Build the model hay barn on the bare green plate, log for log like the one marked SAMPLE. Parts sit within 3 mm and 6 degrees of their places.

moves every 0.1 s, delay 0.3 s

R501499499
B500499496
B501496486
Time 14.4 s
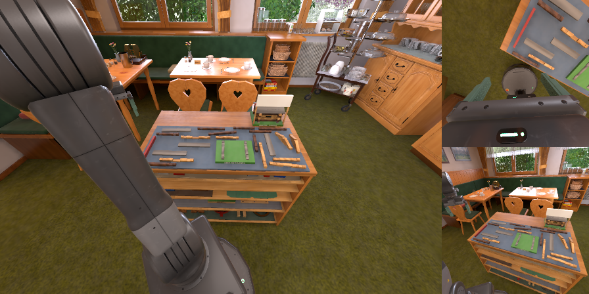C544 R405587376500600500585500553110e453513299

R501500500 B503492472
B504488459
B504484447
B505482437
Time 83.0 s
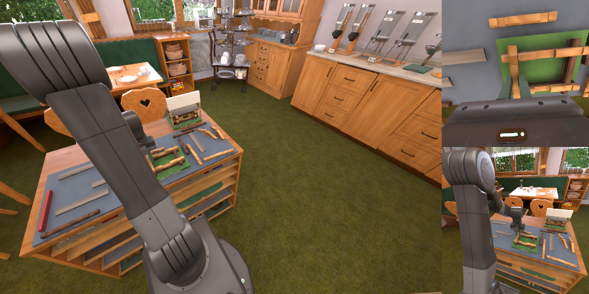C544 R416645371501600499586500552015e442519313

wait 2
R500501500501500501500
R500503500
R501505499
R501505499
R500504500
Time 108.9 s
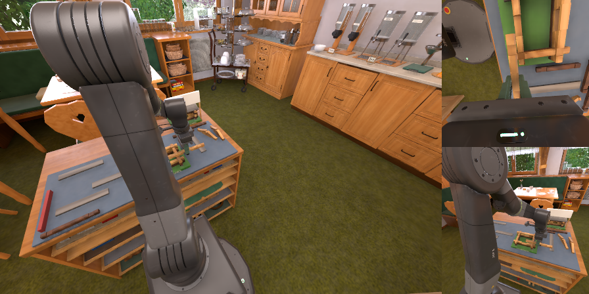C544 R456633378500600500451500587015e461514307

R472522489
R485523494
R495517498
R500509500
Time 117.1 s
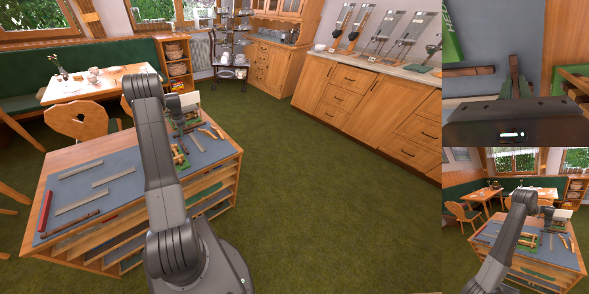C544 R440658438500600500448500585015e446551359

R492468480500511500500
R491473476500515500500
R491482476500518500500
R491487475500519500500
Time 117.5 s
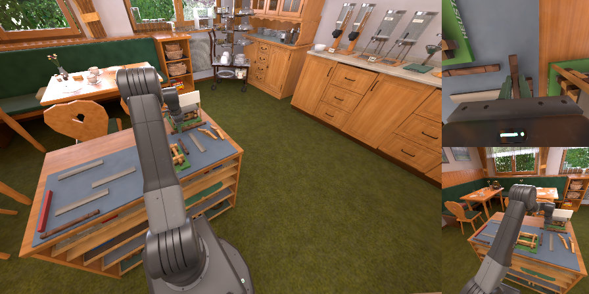C544 R438647434500600500455500590015e447543353

R490489474499518500500
R490490474499518500500
R490491474500518500500
R490492474500518500500
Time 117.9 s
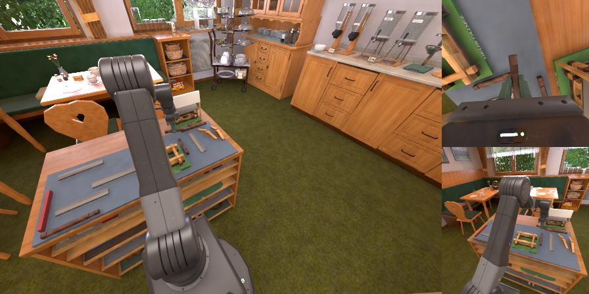C544 R434640424500600500481500598015e446536344

R490492474500518500500
R490492474500518500500
R490492473500519500500
R490492473500519500500
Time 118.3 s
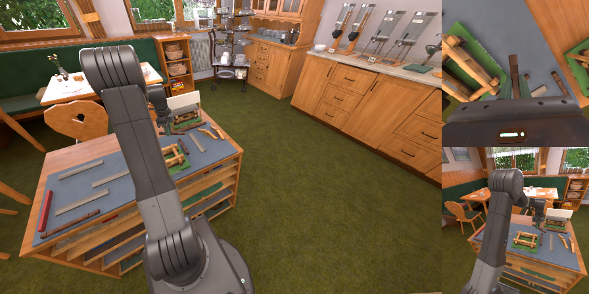C544 R429637413500600500508500600015e446530336

R490492474500518500500
R490492474500518500500
R490493474499518500500
R490493473499518501500
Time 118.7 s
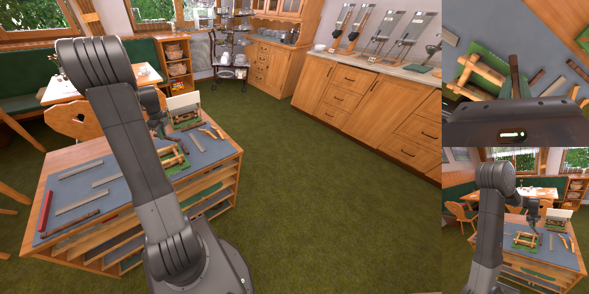C544 R425634402500600501535499594015e446524327

R490493473500518501500
R490494473500518500500
R490497473500518500500
R490500473500519500500
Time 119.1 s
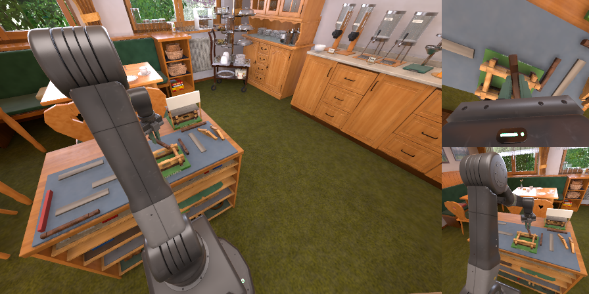C544 R421631391499600500559500581015e446520319

R491503474500518500500
R491512476500515500500
R492520479500512500500
R495521487500507500500
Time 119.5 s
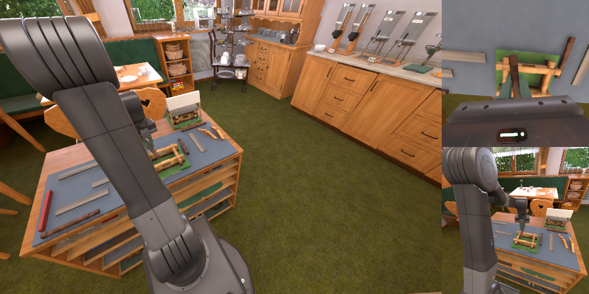C544 R416631380500600501579500562015e446517312

R499517495
R501509499
R501502500500500501500
hold
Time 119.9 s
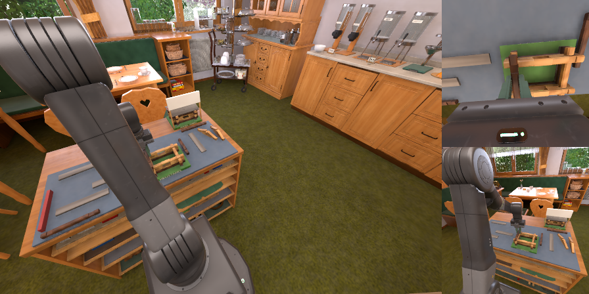C544 R414639375500600501585499552015e443519312

hold
hold
hold
hold
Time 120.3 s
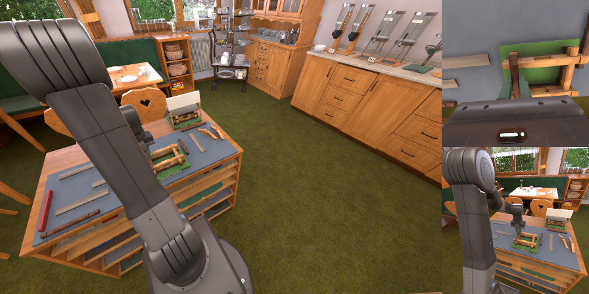C544 R414640375500600501585500552015e443519313

hold
hold
R501500500
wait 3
R501501499
R501502500
R501504500
R500506500
R500506499
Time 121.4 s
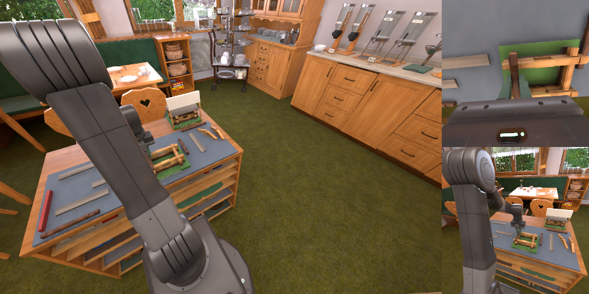C544 R414641375500600501585500552015e443519313

R500504499
hold
hold
R501501500501500500511
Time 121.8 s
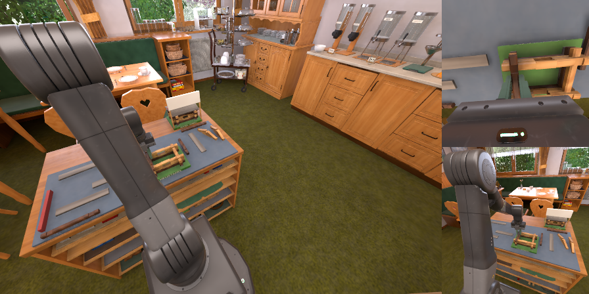C544 R414643375500600500585500552015e442520314

hold
hold
hold
R500500499
hold
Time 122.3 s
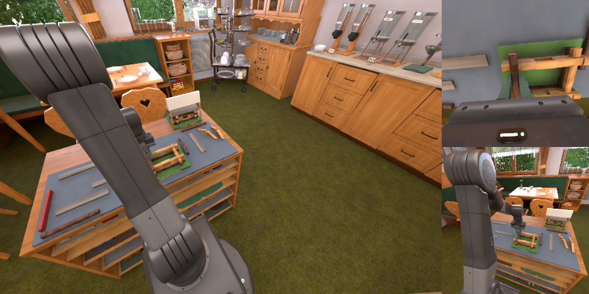C544 R414643375501600500585499552023e442520315

hold
hold
R501487500
R503475502500500501495
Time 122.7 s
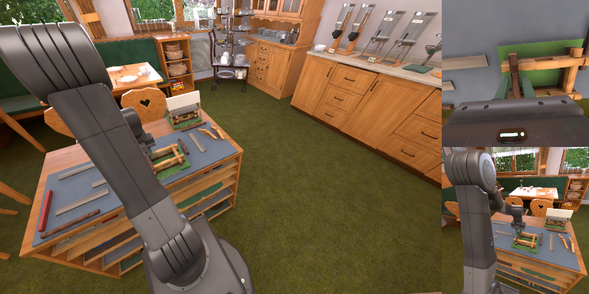C544 R414643375500600501585499552026e442520314

R513469512
R524472524500501500500
R532485534
R536498539
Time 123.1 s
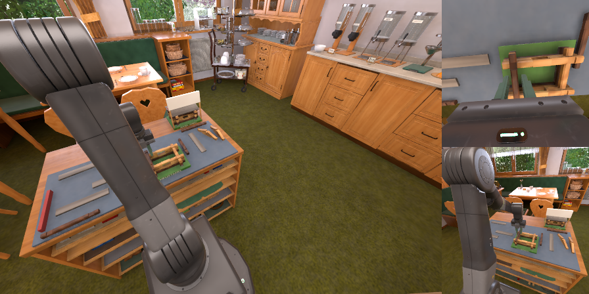C544 R416635377499600501585500552026e446517311

R537506541
R537510540500501499500
R537514539
R535517537
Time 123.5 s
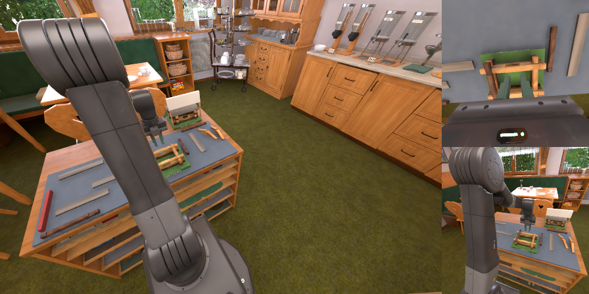C544 R431632393499600500586500552021e450520320

R529524530
R521529521
R510526510
R503518503
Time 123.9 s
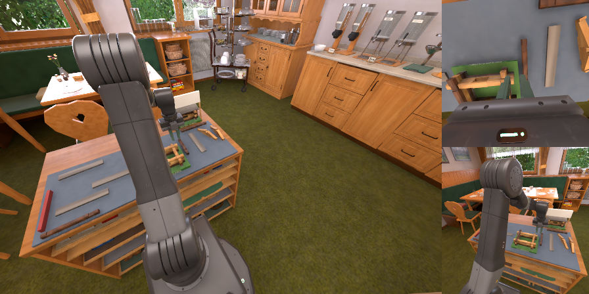C544 R445640409500600500586500551021e453527334

R500509499
hold
hold
hold
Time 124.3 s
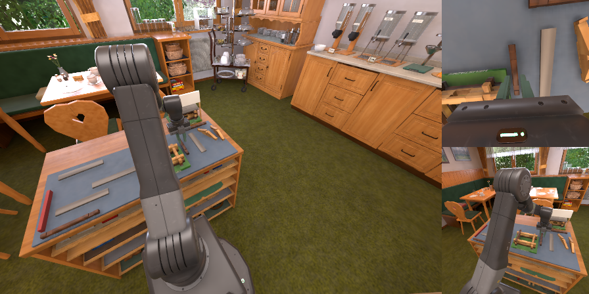C544 R448649412500600500586500551021e452531340

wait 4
R500507499
R500513499
R500514499
R500510499500500501500
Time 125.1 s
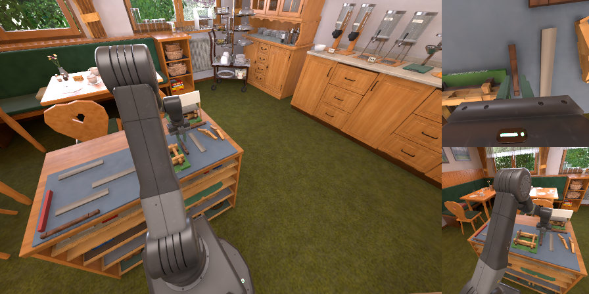C544 R448650412500600500586500551021e452531341

R500508499
R500508499
R500508499
R500507499
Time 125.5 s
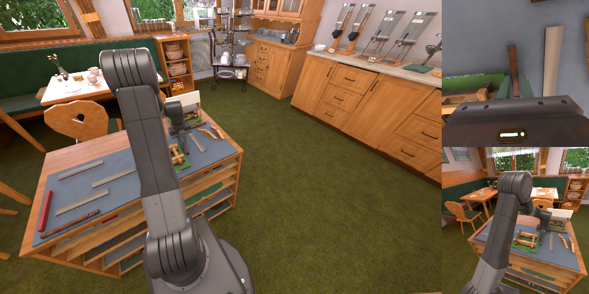C544 R448655412499600500586500551021e452533343

R500504499
R500501499500500500500
hold
R500499500500500500488
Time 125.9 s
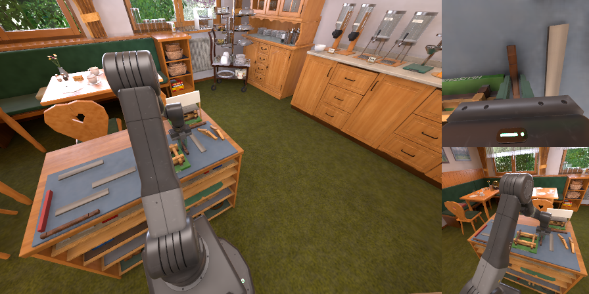C544 R448658411499600500586500551021e451535345

hold
R500499499
hold
hold
hold
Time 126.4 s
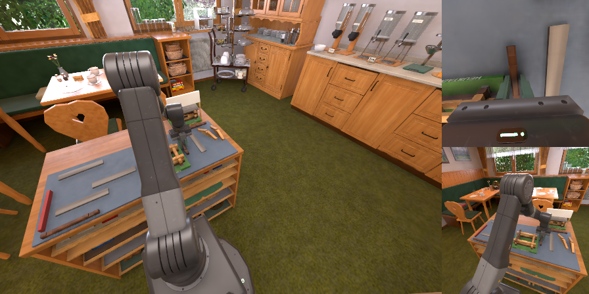C544 R448658412499600500586501551016e451535345

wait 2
R500489499
R500478499
R500466498
R499459495
R497459485
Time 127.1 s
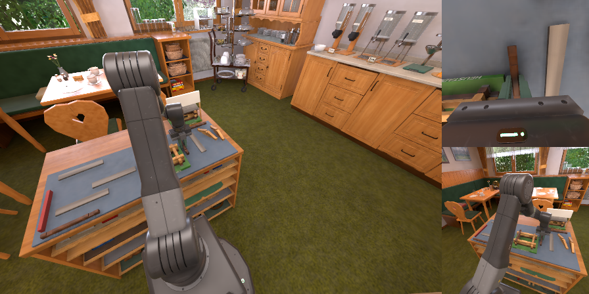C544 R448655411499600500586500551015e452533342

R496465472
R494476461500499500500
R493488456
R493501461
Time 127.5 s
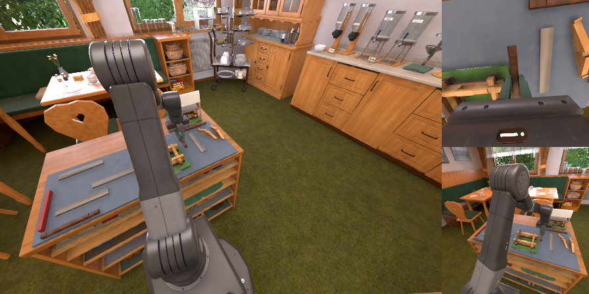C544 R447639407499600500586500551015e454524330

R495509469
R497513482
R499512493
R500508499
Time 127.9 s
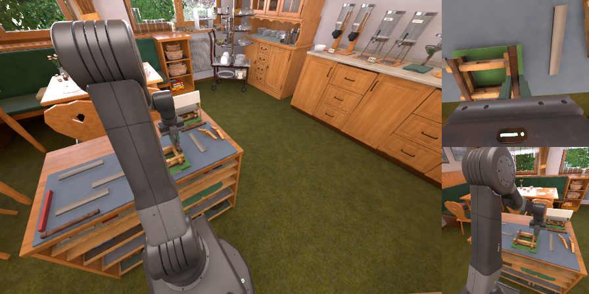C544 R444636391500600500586500552015e455519319

hold
hold
hold
hold
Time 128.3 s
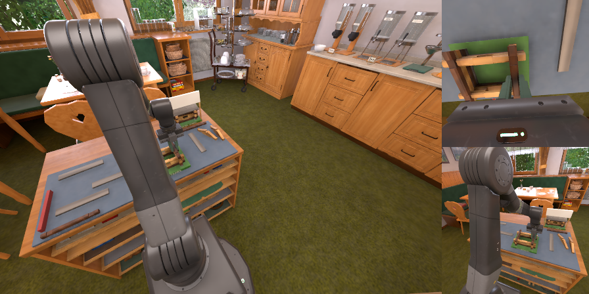C544 R444640388499600500586501552015e454519320

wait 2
R500500499500499499500
R500502500
R500505500
R500506500
R501504499
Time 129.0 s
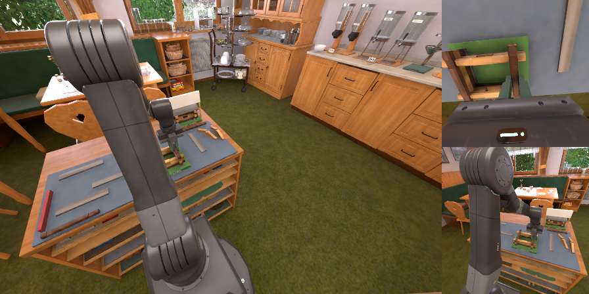C544 R444641388500600500585500552015e454519321

R501503498
hold
R500500499
hold
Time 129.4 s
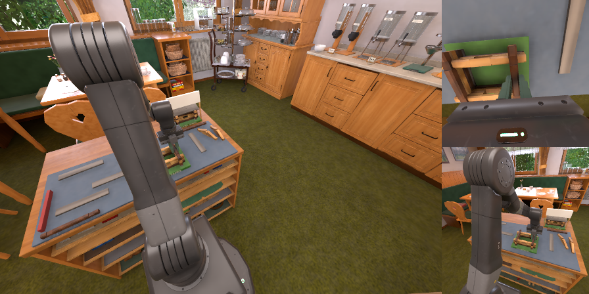C544 R444643388500600500585500552015e453520322

hold
R500500499500500500511
hold
hold
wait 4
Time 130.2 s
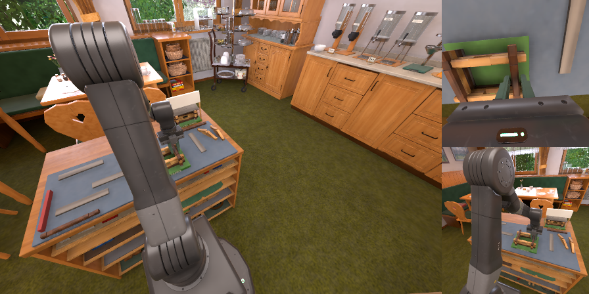C544 R444643388500600500585500552026e453520322

hold
R500488499
R497476497501499500500
R487469486501496500500
R476471475500492500500
R469482468500487500500
R466493466500483500500
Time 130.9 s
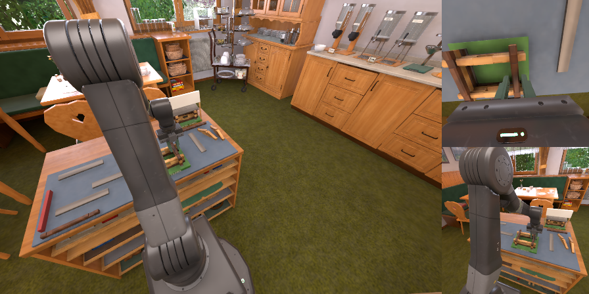C544 R443637387500600501585499553026e454517315

R466500466499481500500
R466503467499481500500
R467504467500481500500
R467503467500481501500
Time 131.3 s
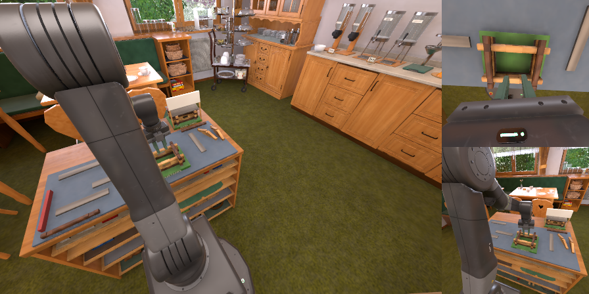C544 R429630374500600501572499570026e453514304

R467503466500481501500
R467504467499481500500
R467504467499481500500
R467504467499481501500
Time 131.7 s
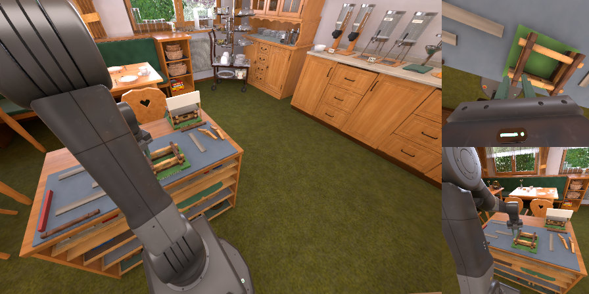C544 R415632360500600501549499587026e450513298

R467504467500481501500
R467504467500482501500
R466503467500482500500
R466503467499481500500
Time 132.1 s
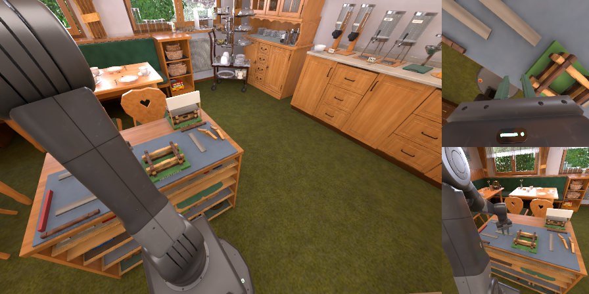C544 R400634346500600500523500597026e446513294

R467503467499481501500
R468504467499481501500
R467503467500481501500
R467504468500481500500
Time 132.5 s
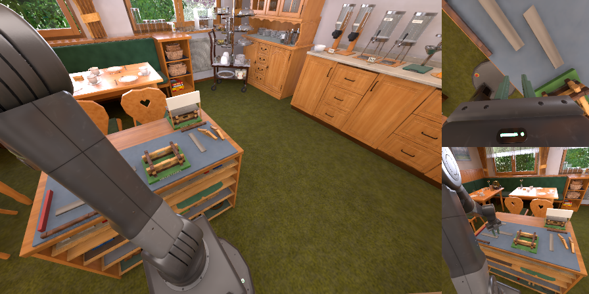C544 R386636332500600500495500600026e440515291

R467506467499481500500
R467509468499482500500
R471516471500486501500
R476522476500490501500
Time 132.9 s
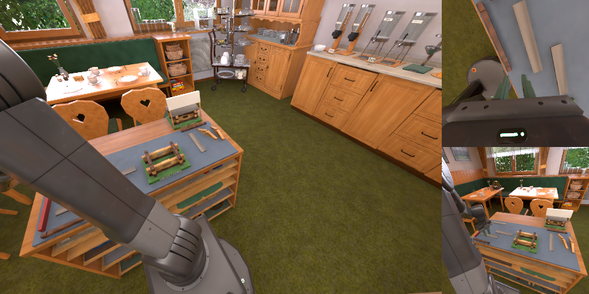C544 R371637318500600501467500594026e431517286

R486522485
R495517494499498500500
R500509499
hold
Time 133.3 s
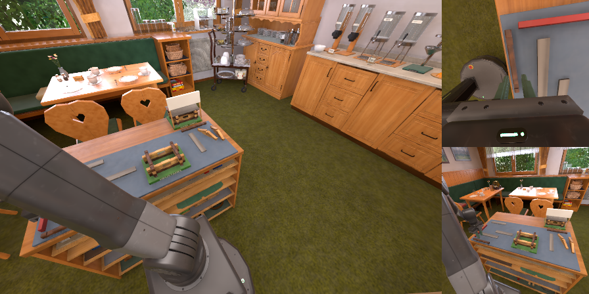C544 R359645306500600501449500586026e421522283

hold
hold
hold
hold
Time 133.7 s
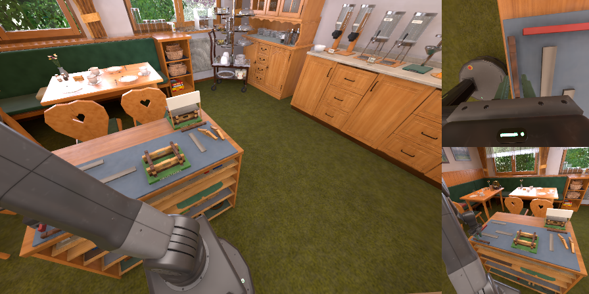C544 R359649306500600500449500586026e419523283

R502499501
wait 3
R502506500
R503513501
R503518501
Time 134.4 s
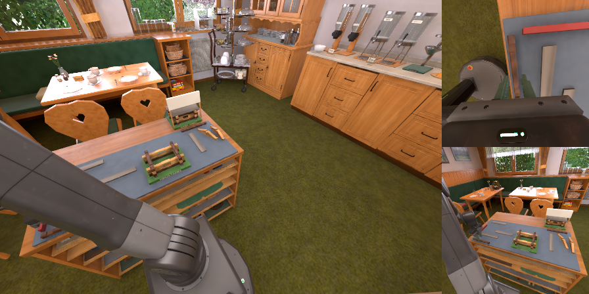C544 R359649306500600500449500586026e419523284

R502518500
R501514500500499501500
R501509500
R501504500
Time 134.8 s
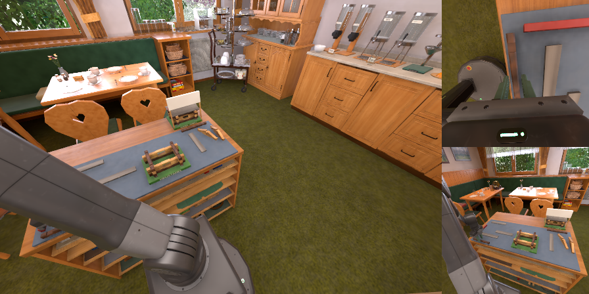C544 R360656306500600500449500586026e414526284

hold
hold
R501499500500500500483
hold
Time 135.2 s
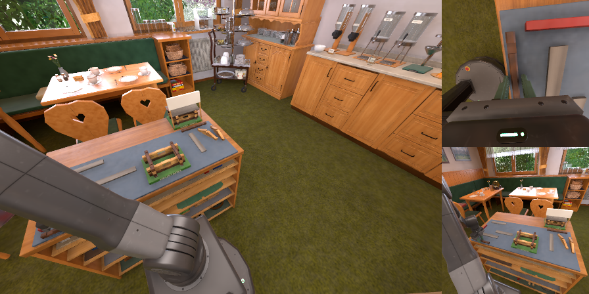C544 R360658306500600500448500585026e413527284

hold
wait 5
R502488502
R505477505
R513470516
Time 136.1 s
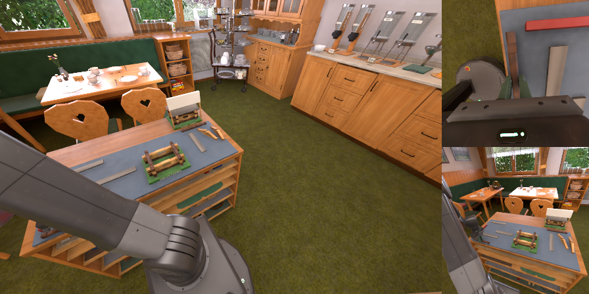C544 R360658306500600500448500585015e413527284

R522471527
R529475536
R532481540
R532486541
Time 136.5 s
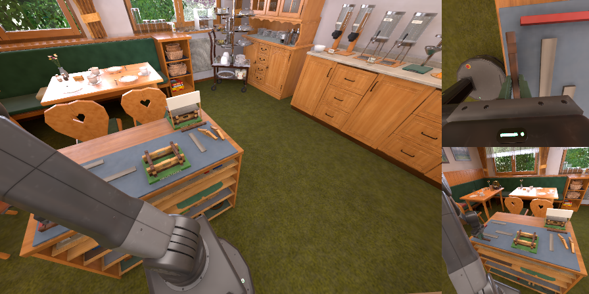C544 R364647313499600500448500585015e423521287

R532488541
R533488542
R533488542
R533489541
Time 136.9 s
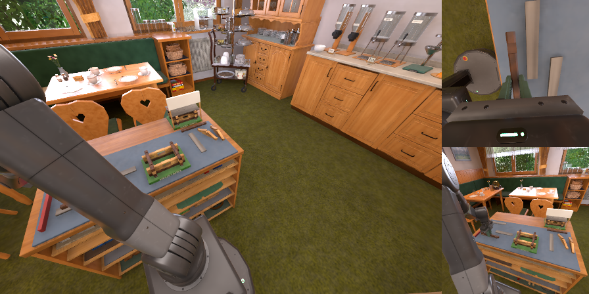C544 R378641330499600499448500585015e433517292

R532489541
R532488542
R533488542
R533488541
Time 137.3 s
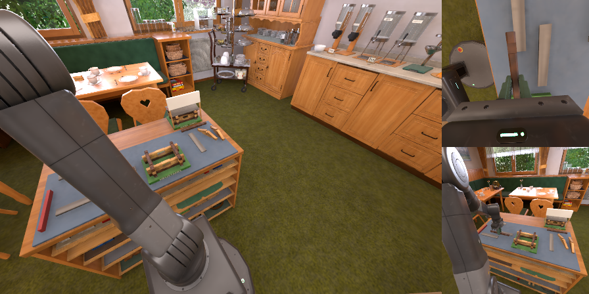C544 R392636347499600499448500585015e440516298

R532488541
R532489541
R532490542
R533494542
